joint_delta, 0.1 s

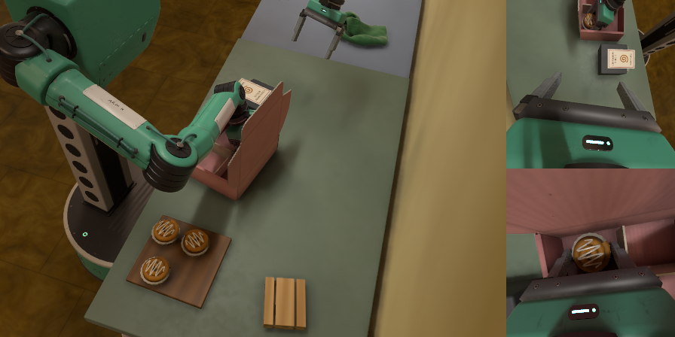R joints 74 7 -109 102 -137 82 111, 506 67 23, 46 -3 -89, -8 -100 0, 77. L joints 49 57 -33 99 101 -102 114, 545 336 253, -12 -49 -86, -97 23 0, 110. Torso joints 697. Base. Camera 861 -762 1113, -24 56 -79, 89 45 4

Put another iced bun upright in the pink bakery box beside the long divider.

R504501504505504504500500 B500500500
